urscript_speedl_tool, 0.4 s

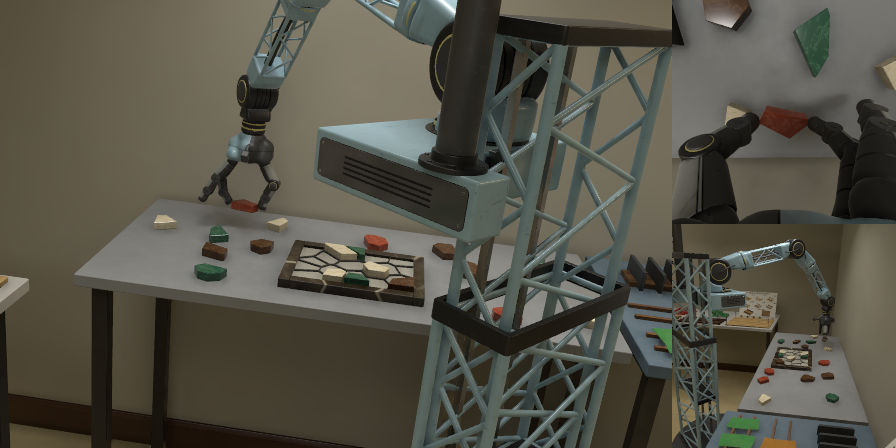R -169 602 1866, -4 100 2, -99 -4 11, 66, tips 0 -46 176, 30 102 173, 0 43 178, -30 102 173. Base. Camera 681, 3 33 94, 99 -11 0

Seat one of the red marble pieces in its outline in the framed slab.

speedl(in_tool([0.179, -0.191, -0.013, 0.00, 0.01, 0.17]), a=5)
rq_move(170)
set_thumb([0.000, 0.000, 0.000])
set_index([0.000, -0.002, 0.001])
set_middle([0.000, 0.000, 0.000])
set_ring([0.000, -0.011, 0.005])
set_base([0.000, 0.000, 0.000])
